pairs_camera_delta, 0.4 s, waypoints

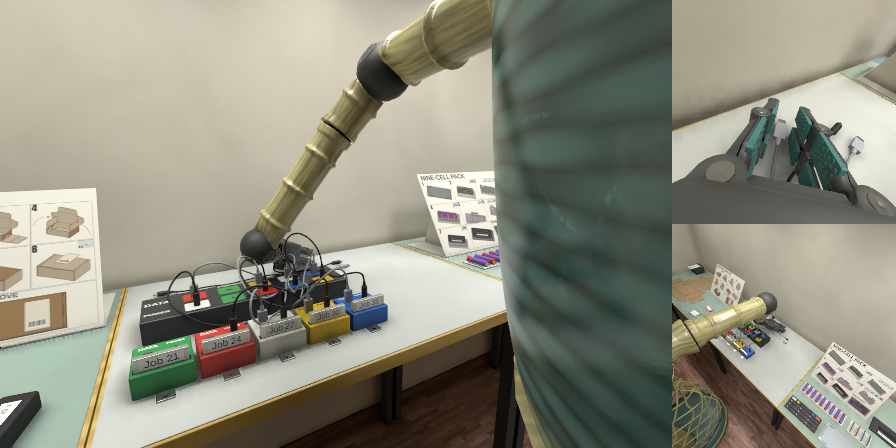R -103 99 972, 36 20 91, 92 6 -38, 25. Base. Camera 1096, -2 -98 -20

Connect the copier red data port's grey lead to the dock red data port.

position x=+0 y=+0 z=-1 rotation rx=+0.0 ry=-0.1 rz=+0.1 grip=-25
